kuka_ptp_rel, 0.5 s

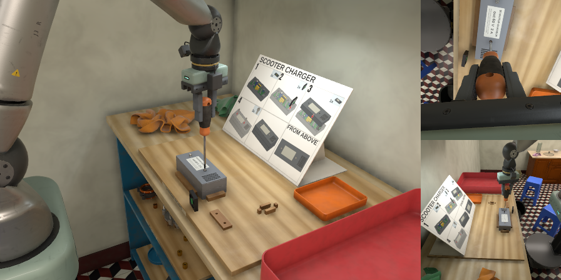R joints -12 20 4 105 -1 55 92, 505 125 1032, 0 0 -100, 97 25 0, 32. Torso joints 534. Camera 119 -633 1391, 42 79 -45, 88 -47 1

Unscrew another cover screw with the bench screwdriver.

PTP_REL {A1 -9.20, A2 0.08, A3 -11.24, A4 0.20, A5 4.67, A6 -0.18, A7 54.91}
GRIP(21.8)
